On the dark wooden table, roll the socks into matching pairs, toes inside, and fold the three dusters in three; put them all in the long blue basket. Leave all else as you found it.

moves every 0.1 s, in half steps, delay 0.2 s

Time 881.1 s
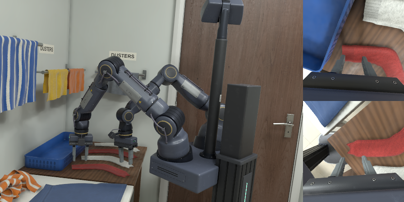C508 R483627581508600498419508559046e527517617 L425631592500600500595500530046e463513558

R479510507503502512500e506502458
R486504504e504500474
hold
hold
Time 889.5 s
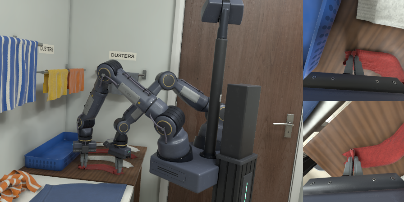C508 R474640586500600500420500560003e525525605 L429640594500600500595500530004e461517563

R502432499 L503432501
R504432500 L503430503
R503434507 L504434509
R503440518 L503440518
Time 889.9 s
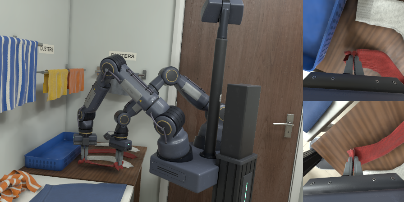C508 R474628586499600500420500560003e529516607 L429628594500600500595500530004e466509559

R505452537 L504452535
R507464551 L505462552
R507476562 L507474562
R507482567 L508482564
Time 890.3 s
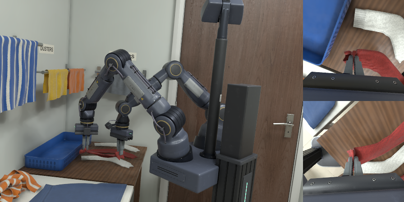C508 R475617592499600499420500560003e533510613 L430617601500600500595500530004e470505559

R508488569 L509490566
R508494569 L509494566
R508498570502498499500 L508496569
R509498572 L508498569
